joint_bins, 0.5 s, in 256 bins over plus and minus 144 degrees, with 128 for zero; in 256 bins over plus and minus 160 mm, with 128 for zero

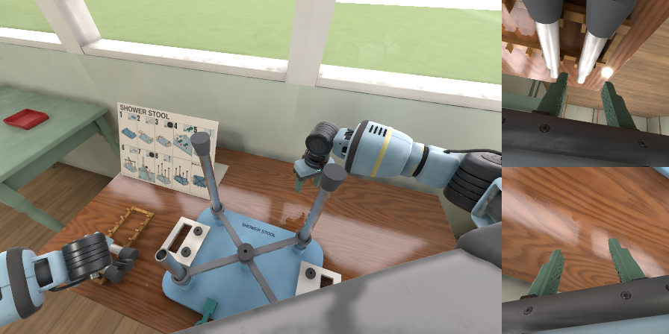R joints 87 48 -80 90 72 -82 36, 520 -304 110, 0 -2 -100, -10 99 -2, 60. L joints 82 55 -96 113 -153 93 -53, 451 381 79, 34 55 -77, -85 53 1, 46. Torso joints 440. Base. Camera 172 -19 651, 65 -16 -74, -24 -97 0

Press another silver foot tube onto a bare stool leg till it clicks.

128 128 128 128 128 128 128 138 124 125 127 122 125 124 130 106 128 128 128 128
